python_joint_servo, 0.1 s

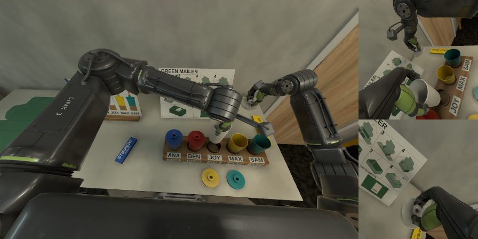R joints 35 46 -16 103 44 -85 19, 535 -338 201, 0 -1 -100, 100 3 0, 22, tips 15 29 124, 24 66 125, 6 65 125, -10 42 56, -22 42 51. L joints 95 0 -93 110 58 -78 81, 359 -154 242, 0 1 -100, -83 56 1, 64, tips 15 -7 125, 24 -85 126, 7 -87 125, -10 -43 56, -22 -42 51. Torso joints 474. Base. Head 3 54. Camera 97 0 633, 59 3 -81, 5 -100 0
right.servo_j([0.617, 0.802, -0.288, 1.798, 0.761, -1.491, 0.330])
right.gripper.move(0.022)
right.move_thumb(0.015, 0.029, 0.124)
right.move_index(0.024, 0.066, 0.125)
right.move_middle(0.006, 0.065, 0.125)
right.move_ring(-0.010, 0.042, 0.056)
right.move_little(-0.022, 0.042, 0.051)
left.servo_j([1.660, 0.003, -1.616, 1.916, 1.006, -1.368, 1.409])
left.gripper.move(0.064)
left.move_thumb(0.015, -0.007, 0.125)
left.move_index(0.024, -0.085, 0.126)
left.move_middle(0.007, -0.087, 0.125)
left.move_ring(-0.010, -0.043, 0.056)
left.move_little(-0.022, -0.042, 0.051)
torso.move(0.474)
base.move(0.000, 0.000, 0.000)
head.move(0.051, 0.941)

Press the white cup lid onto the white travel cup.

right.servo_j([0.621, 0.803, -0.291, 1.799, 0.763, -1.493, 0.333])
right.gripper.move(0.007)
right.move_thumb(0.016, 0.040, 0.120)
right.move_index(0.023, 0.061, 0.124)
right.move_middle(0.006, 0.059, 0.123)
right.move_ring(-0.011, 0.043, 0.056)
right.move_little(-0.021, 0.041, 0.051)
left.servo_j([1.546, -0.026, -1.660, 1.882, 0.887, -1.333, 1.381])
left.gripper.move(0.049)
left.move_thumb(0.016, -0.021, 0.125)
left.move_index(0.023, -0.079, 0.126)
left.move_middle(0.007, -0.079, 0.124)
left.move_ring(-0.010, -0.044, 0.056)
left.move_little(-0.021, -0.041, 0.052)
torso.move(0.472)
